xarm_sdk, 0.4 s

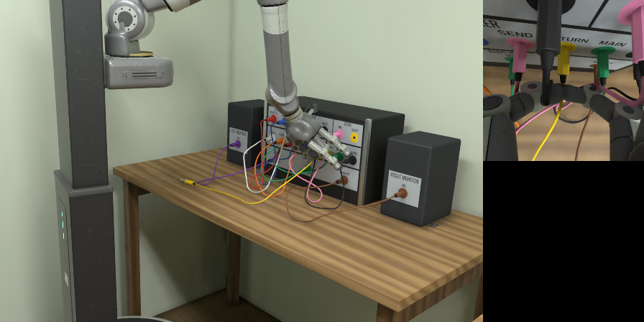R 639 -148 146, 59 3 -81, 21 -97 12, 0, tips 0 -11 158, 30 109 169, 0 7 160, -30 109 168. Camera -418 -1528 599, 47 84 -27, 88 -48 3
arm.set_servo_cartesian([639.2, -148.3, 146.2, 171.9, -35.1, 16.8])
arm.set_gripper_position(0)
arm.move_thumb(0.0, -11.5, 157.6)
arm.move_index(30.3, 109.3, 168.8)
arm.move_middle(0.0, 7.4, 160.2)
arm.move_ring(-30.3, 109.3, 168.1)

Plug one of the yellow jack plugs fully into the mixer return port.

arm.set_servo_cartesian([639.7, -148.0, 146.2, 171.5, -35.6, 17.4])
arm.move_thumb(0.0, -12.5, 154.6)
arm.move_index(30.3, 117.8, 162.4)
arm.move_middle(0.0, 5.4, 155.2)
arm.move_ring(-30.3, 116.8, 162.9)
